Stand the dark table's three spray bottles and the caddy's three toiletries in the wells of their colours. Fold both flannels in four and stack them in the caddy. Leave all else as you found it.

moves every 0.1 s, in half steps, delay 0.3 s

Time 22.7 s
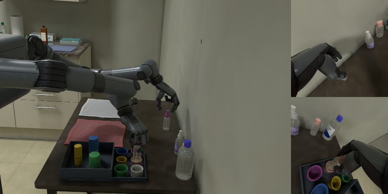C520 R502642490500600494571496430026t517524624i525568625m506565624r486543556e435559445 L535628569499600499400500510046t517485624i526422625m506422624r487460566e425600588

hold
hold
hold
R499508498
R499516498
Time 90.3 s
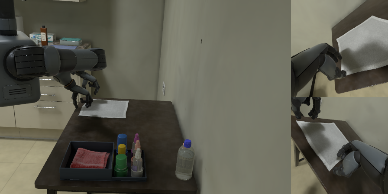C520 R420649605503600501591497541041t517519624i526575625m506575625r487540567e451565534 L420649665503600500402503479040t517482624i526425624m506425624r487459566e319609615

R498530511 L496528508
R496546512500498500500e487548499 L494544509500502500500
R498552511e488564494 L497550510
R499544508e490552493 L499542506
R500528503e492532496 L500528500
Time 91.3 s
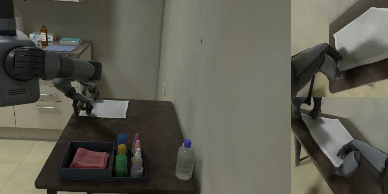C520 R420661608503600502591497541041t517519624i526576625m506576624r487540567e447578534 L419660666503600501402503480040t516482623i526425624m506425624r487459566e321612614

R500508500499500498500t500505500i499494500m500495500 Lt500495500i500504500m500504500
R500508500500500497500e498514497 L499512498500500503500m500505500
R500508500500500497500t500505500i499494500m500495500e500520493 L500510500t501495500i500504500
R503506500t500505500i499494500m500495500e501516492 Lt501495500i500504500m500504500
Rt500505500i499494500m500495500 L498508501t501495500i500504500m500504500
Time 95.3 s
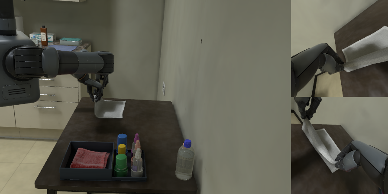C520 R441638607505600502591495541000t516537624i524553625m506552625r486543556e461566525 L440638666502600500402502480000t517464625i524448625m506449624r486457556e335607623

R566566500e508534480 L565566498
R558562498e502532486 L558562498
R546548499 L548550498
R533534498 L533536498
R519520499 L517522500
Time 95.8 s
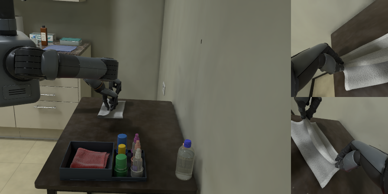C520 R461652607504600501591495541000t516537624i524553625m506551625r486543556e466571518 L461651665501600500402501480000t517464625i524448625m506449624r486457556e355609623

L504508499
hold
hold
L500502500
hold
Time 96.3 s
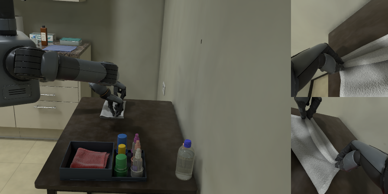C520 R468659607505600502591495541000t516537624i524553625m506551625r486543556e466575517 L467658665502600500402502480000t517464625i524448625m506449624r486457556e363609620

R500500500
L498502501
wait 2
L500502500
hold
Rt505535483 Lt505462482i498520491
Rt503521491i500494497m500494495r500499502 L500500500t503474489i499508497m500505495r500501502
R500498500t501492499i502518501m500518500r500499505 Lt501500498i501491500m500487500r500501505
Rt501471500i503528500m500532500r500498509 Lt500518499i502480500m500475501r500502509
Rt500466500i503533499m500530500r500499508 L500500500t500522499i502477498m500477500r500501508
Rt500472500i502522499m500522499 Lt500525499i502480498m500482500
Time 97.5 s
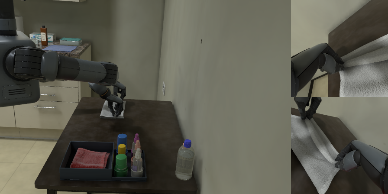C520 R468659607505600502591495541000t516537624i524554625m506552625r486542557e466575517 L467659665502600500402502480000t517464625i524447626m506449624r486458557e363609620

R503500500t500489499i501510499m500510499 L503498500t500517499i501491499m500494500
R514498500i500502500 L517496500t500511498i500498500r500500501
R532496500 L536494499t500503500
R549492500 L550488498t500495501
R556482499 L556478499t500493501
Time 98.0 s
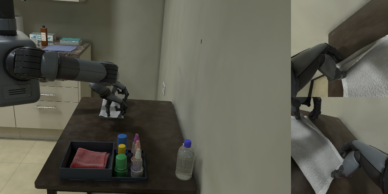C520 R468659607505600502591495541065t517506624i527588625m506586625r487541566e466575517 L467658665502600500402502480048t517486623i526422624m506422624r487459566e363609620

R545456495 L538454498501498502500t500494501
R530432486 L514438492501492502500
R532432462502498499500 L495448486502482499500
R545446439500496500500 L488470479500474497500
R557460425500496503500 L484486474500466500500
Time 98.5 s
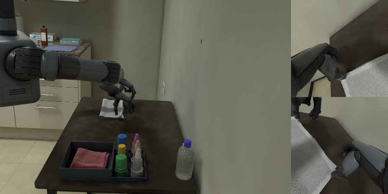C520 R480654606504600501591495541066t517506623i527588625m506588625r487541566e469572513 L479653665501600500402501480046t517485623i526423625m506423625r487459567e375605620

R559466421500496503500 L485492472500462500500
R558468419 L482496471500462500500
R558466422498498501500 L479494471500464500500
R556466423498496501500 L480494472500464500500
R558466422498496501500 L482496471498462501500
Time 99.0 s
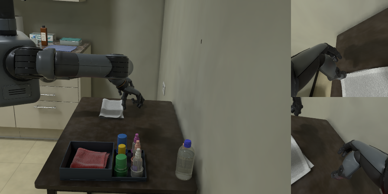C520 R491640592504600502590495543066t517506623i527588625m506588625r487541566e478561494 L476645660501600501409502458045t517484624i526423625m506423625r487459567e369610618

R559468421500496503500 L482494471498462501500
R558468419 L482494471500464500500
R556466421498498501500 L482494471501464502500
R558466422498496501500 L480494472501462502500
R558466422 L483494473500462500500
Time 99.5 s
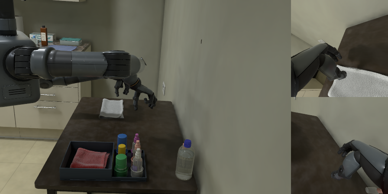C520 R508630568502600502588497547066t517506623i527588625m506588625r487541566e480554471 L470643652501600501433501426045t517484624i526423625m506423625r487459567e367616612

R559466421500496500500 L483494473498462501500
R559466421498496501500 L482494471498464501500e514506482
R558468422500498503500 L482494471501464502500
R554468425500498503500 L481494474501464502500
R552470429500496500500 L483494476500466500500
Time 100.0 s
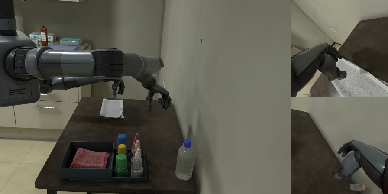C520 R524621546502600501587498550066t517506623i527588625m506588625r487541566e476548451 L465642644501600501464501407045t517484624i526423625m506423625r487459567e370620605

R541478447 L489496481500474500500
R526486467 L492498489500482503500
R511494485498500501500 L497500495
hold
hold
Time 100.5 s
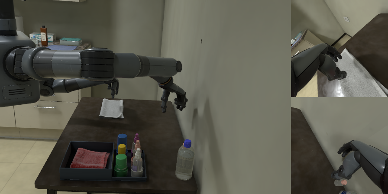C520 R538613526500600501586499552066t517506623i527588625m506588625r487541566e470547440 L460640637501600502495502400045t517484624i526423625m506423625r487459567e374622599

hold
hold
hold
hold
R498500501 L498498501
R498500501
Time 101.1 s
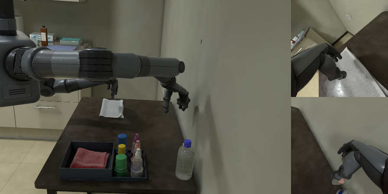C520 R540612524500600500586500552066t517506623i527588625m506588625r487541566e470547440 L460640636499600502499502400045t517484624i526423625m506423625r487459567e375622599

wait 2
L499512498499496498500
L495530496499494498500
L491554494500490500500
L491570494502486499500
L492568496502488499500
